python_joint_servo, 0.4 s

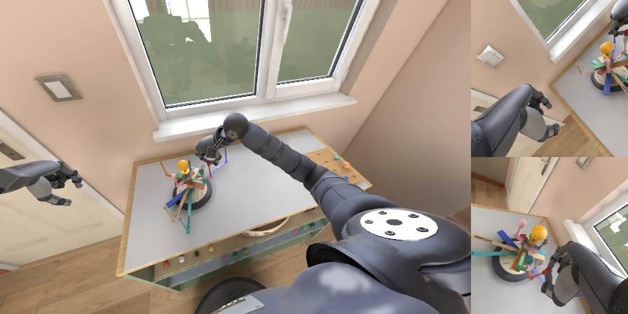R joints 43 34 -37 113 50 -84 13, 531 -118 176, 2 1 -100, 80 60 2, 3, tips 18 33 106, 19 58 108, 7 45 63, -10 43 56, -22 42 51. L joints 53 60 -34 122 67 -84 28, 501 252 270, 2 -1 -100, -94 33 -2, 20, tips 15 -22 125, 15 -72 126, 6 -43 74, -10 -40 66, -21 -39 60. Torso joints 711. Base. Head -26 46. Camera 123 -35 624, 63 -30 -72, -43 -90 0
right.servo_j([0.751, 0.590, -0.642, 1.974, 0.865, -1.465, 0.232])
right.gripper.move(0.003)
right.move_thumb(0.018, 0.033, 0.106)
right.move_index(0.019, 0.058, 0.108)
right.move_middle(0.007, 0.045, 0.063)
right.move_ring(-0.010, 0.043, 0.056)
right.move_little(-0.022, 0.042, 0.051)
left.servo_j([0.917, 1.054, -0.595, 2.127, 1.163, -1.470, 0.494])
left.gripper.move(0.020)
left.move_thumb(0.015, -0.022, 0.125)
left.move_index(0.015, -0.072, 0.126)
left.move_middle(0.006, -0.043, 0.074)
left.move_ring(-0.010, -0.040, 0.066)
left.move_little(-0.021, -0.039, 0.060)
torso.move(0.711)
base.move(0.000, 0.000, 0.000)
head.move(-0.449, 0.801)

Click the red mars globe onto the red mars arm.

right.servo_j([0.730, 0.605, -0.638, 1.977, 0.864, -1.447, 0.221])
right.gripper.move(0.000)
right.move_thumb(0.020, 0.039, 0.103)
right.move_index(0.020, 0.050, 0.103)
right.move_middle(0.007, 0.044, 0.063)
right.move_ring(-0.010, 0.043, 0.055)
right.move_little(-0.021, 0.041, 0.052)
left.move_ring(-0.010, -0.040, 0.065)
head.move(-0.452, 0.801)
